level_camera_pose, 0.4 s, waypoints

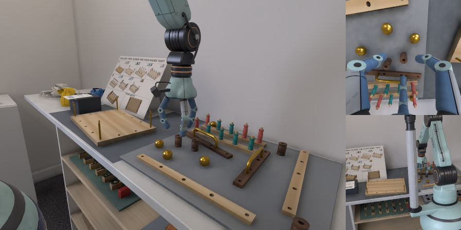R 26 208 564, 1 100 0, -17 0 98, 67, tips 0 -49 147, 33 19 147, -33 19 147. Base. Camera 284, 1 30 96, 100 -3 0
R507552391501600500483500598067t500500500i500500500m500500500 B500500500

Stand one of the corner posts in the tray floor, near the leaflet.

R507554391501600501483500598045t500519500i493496500m507496500
